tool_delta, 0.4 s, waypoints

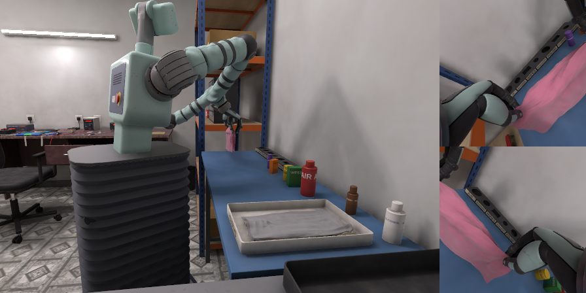R 75 142 1132, 0 100 0, 99 0 13, 0, tips 13 34 104, 17 46 105, 4 45 105. L 51 141 1324, 0 100 1, -99 0 -14, 0, tips 14 -35 103, 17 -48 105, 3 -48 105. Base. Camera 308, 0 19 98, 100 -1 0

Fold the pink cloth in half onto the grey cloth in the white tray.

R500501500499500499500t502510497i500491497m499496498 L499500501t500498500i500502499m500500500 B500500500
